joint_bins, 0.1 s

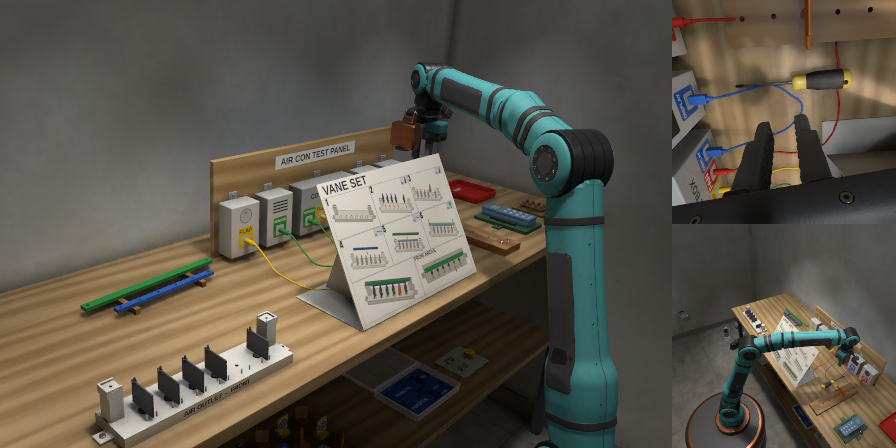R joints 22 13 75 1 92 -124, 739 -265 194, 0 1 -100, -97 -22 0, 20. Base. Camera -306 1039 649, 67 -65 -36, -67 -74 6

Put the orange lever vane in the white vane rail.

134 129 133 128 122 129 46 128 128 128
